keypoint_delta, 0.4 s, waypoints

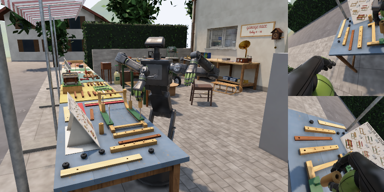R -29 402 1446, 0 100 0, -47 0 -88, 21, tips 16 28 124, 25 62 125, 7 65 125, -10 43 56, -22 42 51. L 332 281 1465, 0 100 0, 47 0 88, 96, tips 15 12 123, 21 -106 124, 4 -106 125, -13 -107 122, -28 -104 102. Base. Camera 592, 0 25 97, 100 0 0

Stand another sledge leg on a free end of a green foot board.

R499561500494500485508500512t504540481i496481493m499479490r500500500l500500500 L500500500499501500500500500 B500500500
